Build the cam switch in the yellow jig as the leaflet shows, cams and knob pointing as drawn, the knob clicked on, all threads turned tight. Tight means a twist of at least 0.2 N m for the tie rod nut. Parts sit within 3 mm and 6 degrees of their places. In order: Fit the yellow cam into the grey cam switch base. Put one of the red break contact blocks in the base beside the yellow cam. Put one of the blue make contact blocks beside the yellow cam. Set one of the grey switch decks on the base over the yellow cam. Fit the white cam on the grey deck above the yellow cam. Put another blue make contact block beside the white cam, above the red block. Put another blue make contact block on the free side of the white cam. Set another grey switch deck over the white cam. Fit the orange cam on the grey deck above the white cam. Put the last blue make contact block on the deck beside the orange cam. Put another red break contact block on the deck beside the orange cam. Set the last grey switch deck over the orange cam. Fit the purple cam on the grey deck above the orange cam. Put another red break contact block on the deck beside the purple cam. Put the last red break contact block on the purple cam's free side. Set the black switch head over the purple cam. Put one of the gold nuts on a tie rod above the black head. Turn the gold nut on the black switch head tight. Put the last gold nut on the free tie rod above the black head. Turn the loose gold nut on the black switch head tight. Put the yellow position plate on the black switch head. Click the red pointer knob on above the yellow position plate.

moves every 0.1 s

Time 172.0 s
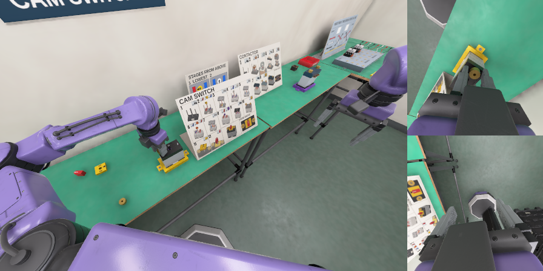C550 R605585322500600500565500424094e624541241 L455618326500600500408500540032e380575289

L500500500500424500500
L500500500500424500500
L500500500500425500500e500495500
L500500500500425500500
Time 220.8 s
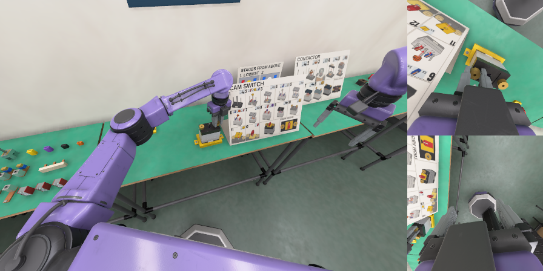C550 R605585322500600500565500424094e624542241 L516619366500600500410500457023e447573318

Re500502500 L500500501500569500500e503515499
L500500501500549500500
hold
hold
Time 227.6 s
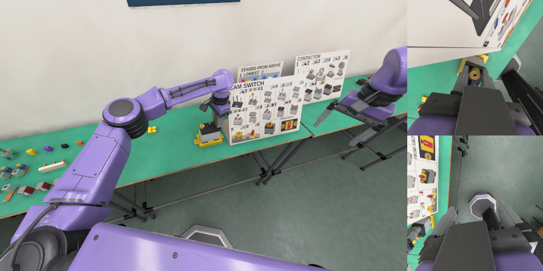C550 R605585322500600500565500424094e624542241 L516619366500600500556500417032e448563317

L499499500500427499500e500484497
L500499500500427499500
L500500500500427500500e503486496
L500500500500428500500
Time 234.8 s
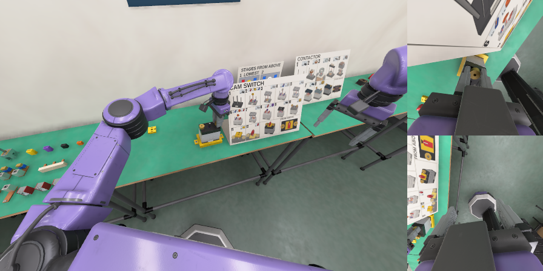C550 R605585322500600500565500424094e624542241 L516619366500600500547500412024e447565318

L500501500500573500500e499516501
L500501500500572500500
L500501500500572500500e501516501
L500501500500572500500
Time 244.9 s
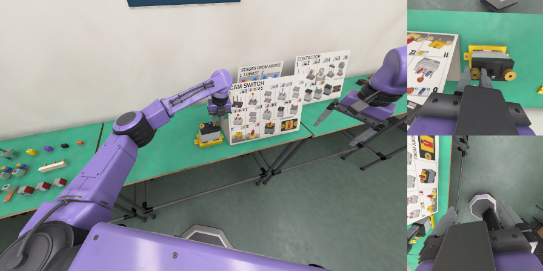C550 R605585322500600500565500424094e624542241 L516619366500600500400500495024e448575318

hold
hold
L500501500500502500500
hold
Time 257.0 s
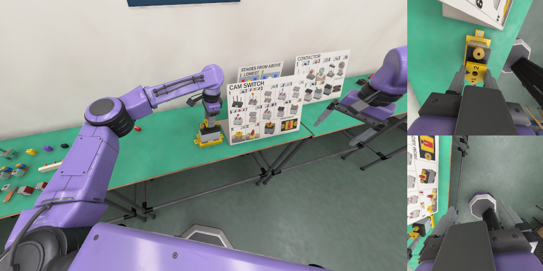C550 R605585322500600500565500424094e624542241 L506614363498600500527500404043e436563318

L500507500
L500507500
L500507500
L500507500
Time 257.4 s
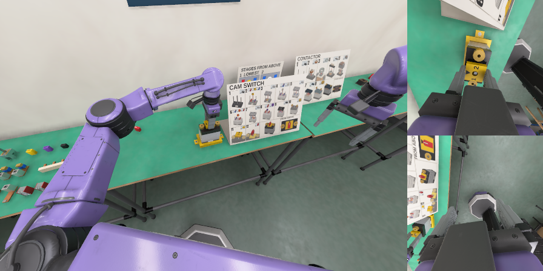C550 R605585322500600500565500424094e624542241 L506616363498600500527500404043e436564318

L500507500
L500507500
L500506500
L500506500
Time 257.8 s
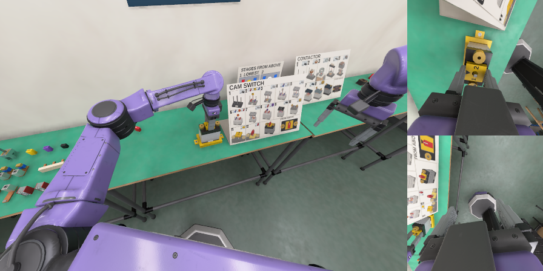C550 R605585322500600500565500424094e624542241 L506619363498600500527500404043e436565318

L500505499
L499504499
L499504499499500500500
hold
hold
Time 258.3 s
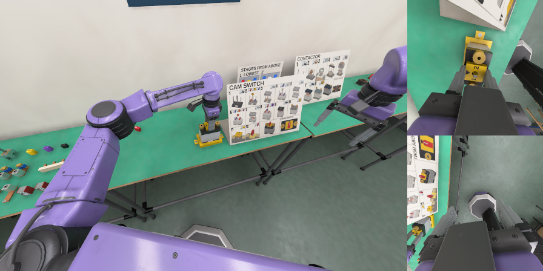C550 R605585322500600500565500424094e624542241 L506619364499600501527501404043e436566318

L500503500
L501501500
hold
L500501501e501503500
L499501501e499504500
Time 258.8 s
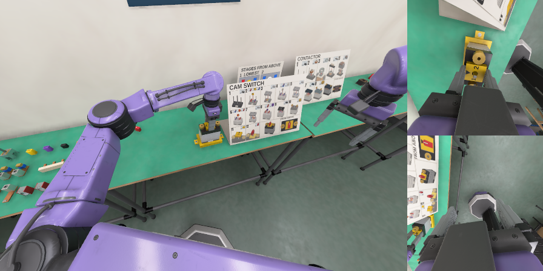C550 R605585322500600500565500424094e624542241 L506619363498600499527500404043e437566318

L498500501
L497500500
hold
L498500499
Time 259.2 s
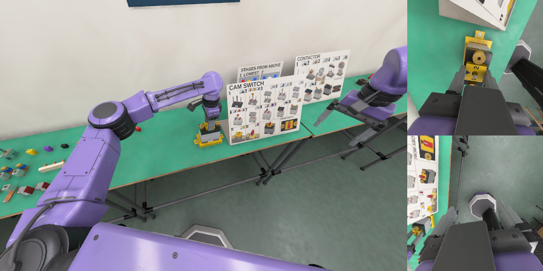C550 R605585322500600500565500424094e624542241 L506620364499600499527500404043e436567318

L499500498
L500500498
hold
L501501499
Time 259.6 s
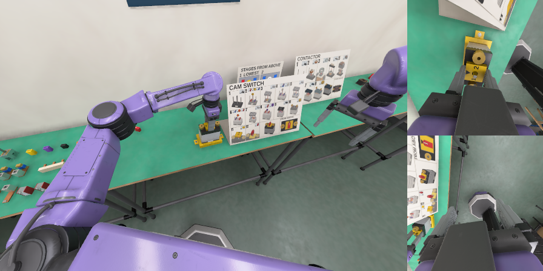C550 R605585322500600500565500424094e624542241 L506620363498600500527500404043e436567318

L500502500
hold
L499501501
hold
hold
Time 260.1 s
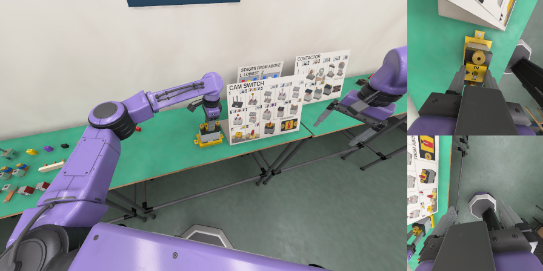C550 R605585322500600500565500424094e624542241 L506620363499600499527500404043e436567318

L499501500500500500510
L499501500500500500508
hold
hold
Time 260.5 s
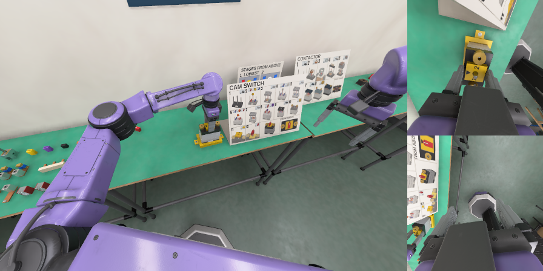C550 R605585322500600500565500424094e624542241 L506620363499600499527500404051e436567318

L501494500
L501483500
L494475499500497500500
L482475499500493500500e484487497
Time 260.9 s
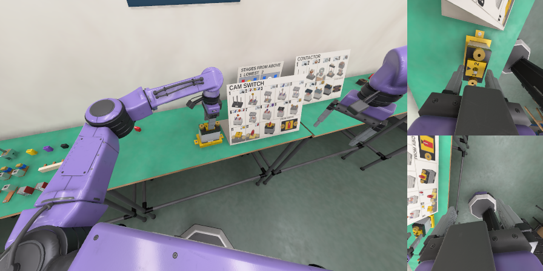C550 R605585322500600500565500424094e624542241 L505615363499600500529500404051e436564318

L463485498500483500478e466491495
L444499497500470500500e449494491
L429512497500457500500e438497486
L421520497500447500500e434499480
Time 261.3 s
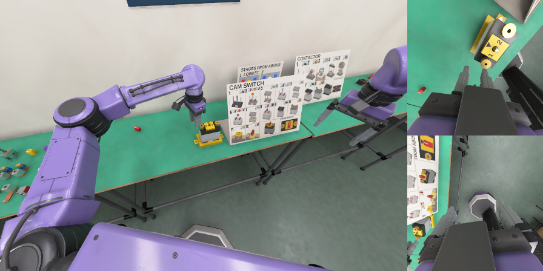C550 R605585322500600500565500424094e624542241 L486614363499600500561501421029e421562315

L419523499500442499500e437502476
L420524502499440499500e443503473
L421524507500440500500e451506473
L421523511500440500500e459506474
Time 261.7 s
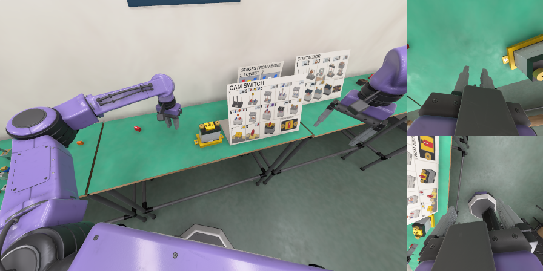C550 R605585322500600500565500424094e624542241 L459622364500600500598500480029e401563307

L421523515500440500500e466506476
L422522519500439500500e473506479
L423521522500440500500e481507485
L424521525500440500500e487507489
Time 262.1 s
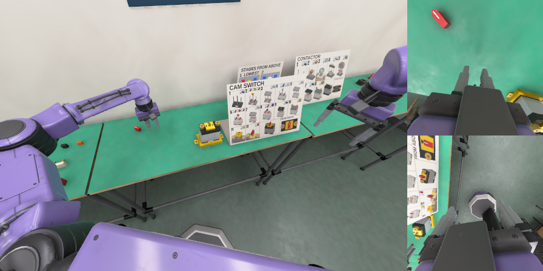C550 R605585322500600500565500424094e624542241 L432630371501600500587499549029e390565299

L426520525500442501500e493505494
L430519524500445501500e498505499
L441515521500454501500e502506503
L455511516501466501500
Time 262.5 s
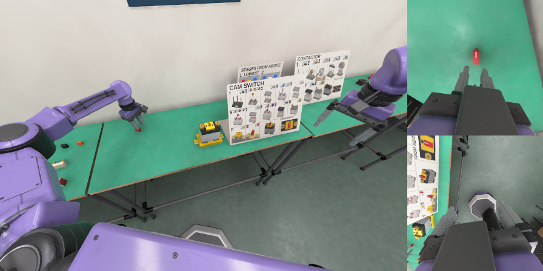C550 R605585322500600500565500424094e624542241 L409636379501600499542500591029e389567298

L473507510501479501500
L487503505
hold
hold
hold
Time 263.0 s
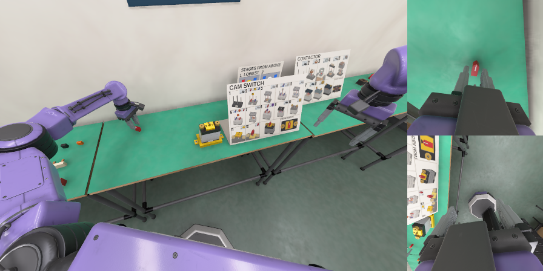C550 R605585322500600500565500424094e624542241 L404637380500600500529500596029e389568299

hold
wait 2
L500508500
L500516500
L500520501
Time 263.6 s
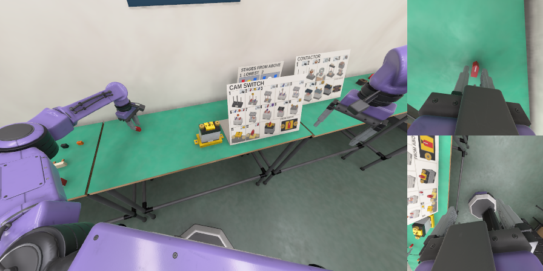C550 R605585322500600500565500424094e624542241 L404639381500600500530500596029e390568299

L500518501
L500512500
hold
L500501500
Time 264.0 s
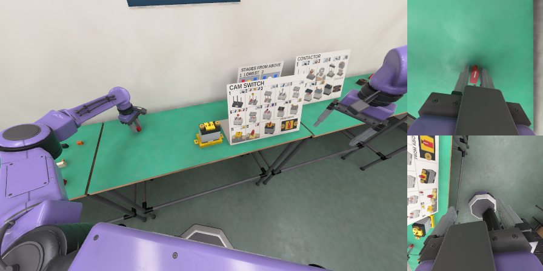C550 R605585322500600500565500424094e624542241 L404645381500600500530500596029e390570300

hold
L500500500500500500471
hold
hold
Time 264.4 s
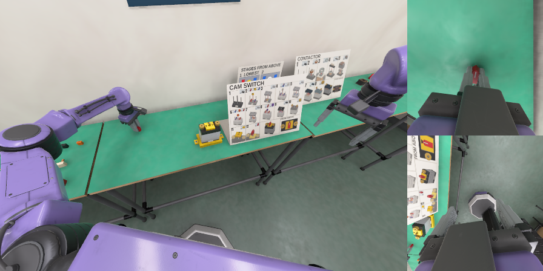C550 R605585322500600500565500424094e624542241 L404645381500600500530500596015e390570300

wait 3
L500489500
L501478500
L509468497500501500500
L519465492500503500500e495489495
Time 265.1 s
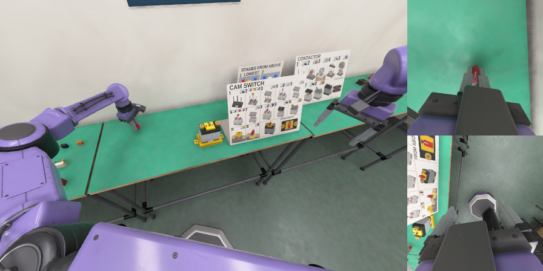C550 R605585322500600500565500424094e624542241 L405639380500600501530500595015e390567299

L538467486500508500500e495489494
L554471481500512500500e498490497
L565476477499517500500
L569480475499520500500
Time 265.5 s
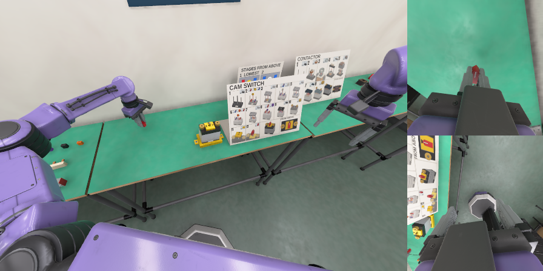C550 R605585322500600500565500424094e624542241 L421628375500600501541499591015e389564298

L571481475499522499500
L572482477500523499500e515489511
L573481479500523499500e521491516
L574481482500523500500e527490519
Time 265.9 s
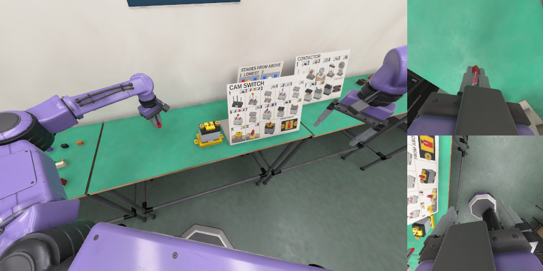C550 R605585322500600500565500424094e624542241 L445622367500600501564499577015e393559301

L574481485499523500500e534487521
L574481489499523500500e540487522
L574480493500522500500e546489523
L575480496500522499500e551491522
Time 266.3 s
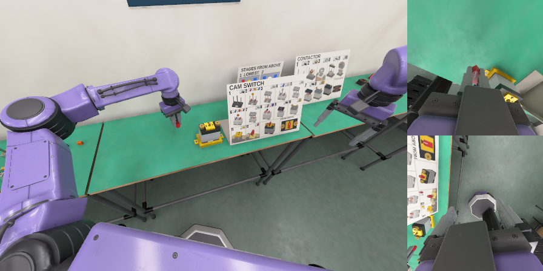C550 R605585322500600500565500424094e624542241 L470615363500600500582500557015e406555308

L575480499500522499500e556493520
L573481502500522499500e560495517
L567487503501518500500e558498513
L558494502501514500500e552502509
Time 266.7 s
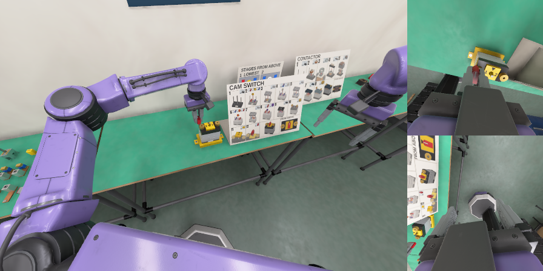C550 R605585322500600500565500424094e624542241 L495609363500600500594500535015e427553315

L540504502501509499500
L523511501501505499500
L508510502
hold
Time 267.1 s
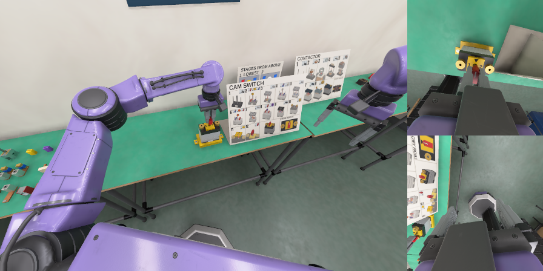C550 R605585322500600500565500424094e624542241 L506611363500600501596500527015e436555316

L500502500
hold
hold
hold
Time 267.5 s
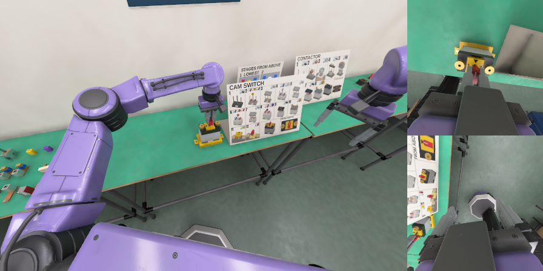C550 R605585322500600500565500424094e624542241 L506612363501600501596499527015e436555316

hold
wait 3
L499501501
L499503501
L499505501
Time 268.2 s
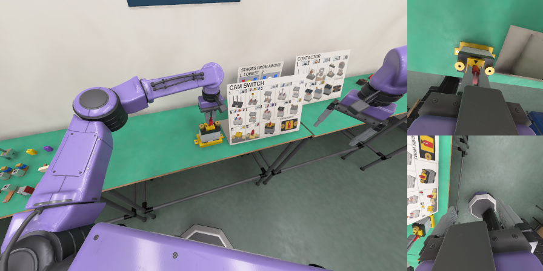C550 R605585322500600500565500424094e624542241 L506612363500600501596499527015e436555316

L500506500
L500506500
L500506500
L500508500
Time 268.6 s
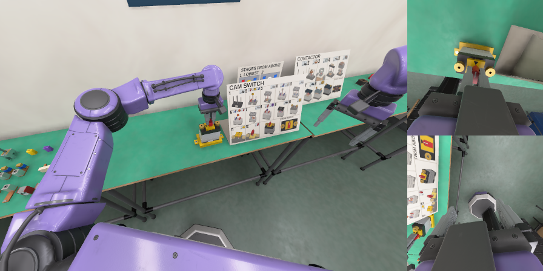C550 R605585322500600500565500424094e624542241 L506614364500600501596499527015e436556317

L500507500
L500504500
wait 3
L500502500
L500504500
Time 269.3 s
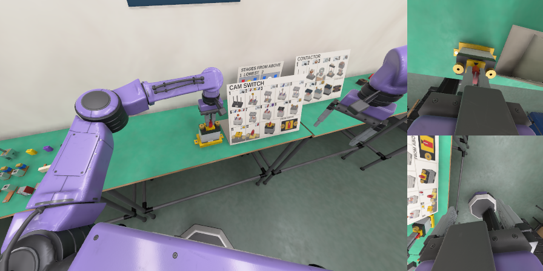C550 R605585322500600500565500424094e624542241 L506616363500600501596499527015e436557317

L500506500
L500508500
L500511500
L500512500
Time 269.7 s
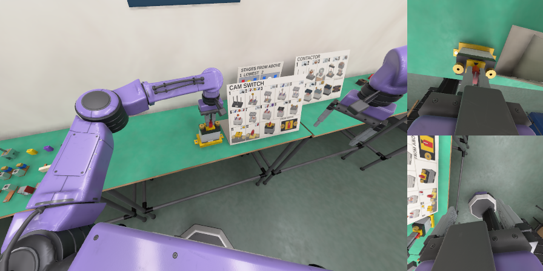C550 R605585322500600500565500424094e624542241 L506616364501600502596499527015e436557317

L499513500
hold
hold
L499515500
L499518501e501511503
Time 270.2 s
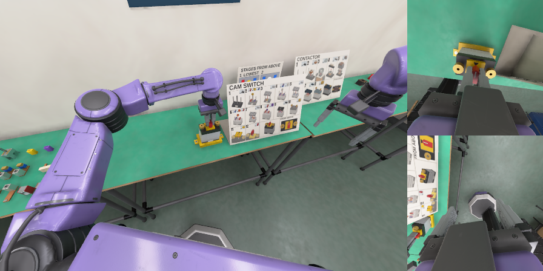C550 R605585322500600500565500424094e624542242 L506616364501600502596498527015e436557318

L499521501
L499523501
hold
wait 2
L500511501
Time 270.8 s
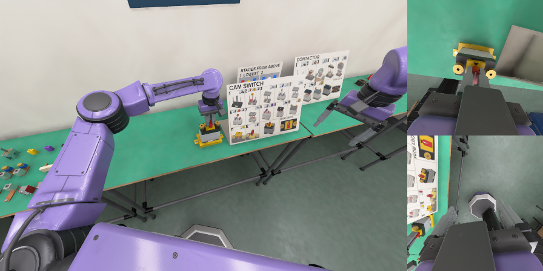C550 R605585322500600501565500424094e624542242 L506616365501600502596498527015e436558318

L500502501
L500499501
L500498501
L499497500
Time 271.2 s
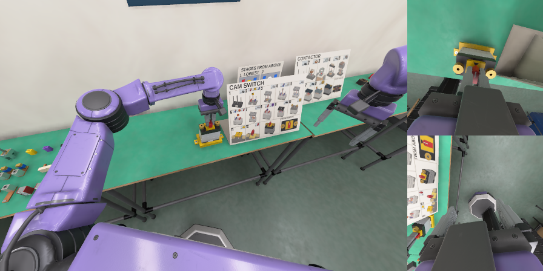C550 R605585322500600500565500424094e624542241 L506616363500600500596500527015e436557317

hold
hold
hold
L500499500
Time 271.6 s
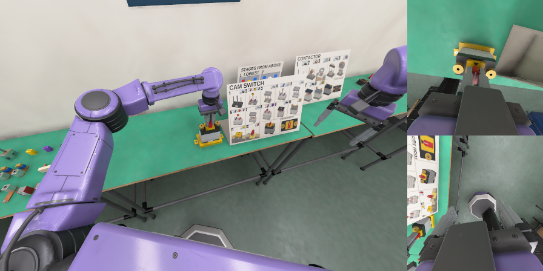C550 R605585322500600500565500424094e624542241 L506616363501600500596499527015e436557316

L500500500501500500510
L500500500501500501508
hold
hold
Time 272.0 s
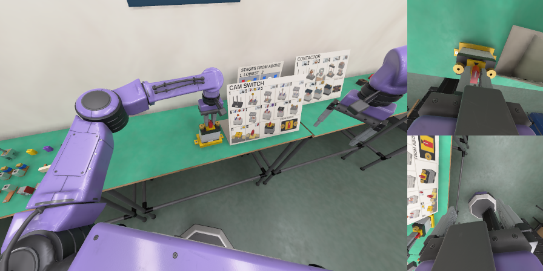C550 R605585322500600500565500424094e624542241 L506616364500600501596500527023e436557317

L500499500
L500488500e500497499
L500473499e501492498
L501451495e501480494
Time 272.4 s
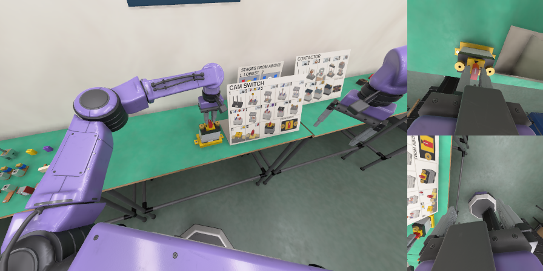C550 R605585322500600500565500424094e624542241 L506612363500600501596500527023e436555316

L503436489500500500540e504470491
L505430482500500500540e504465488
L507434476500500500540e504466487
L506449478499501500532
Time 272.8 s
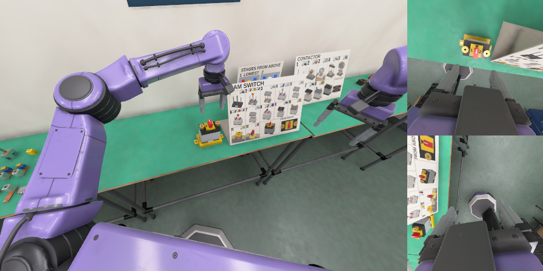C550 R605585322500600500565500424094e624542241 L508588357500600502596499527087e437545313

L504465483
L502481491499500500500
hold
hold
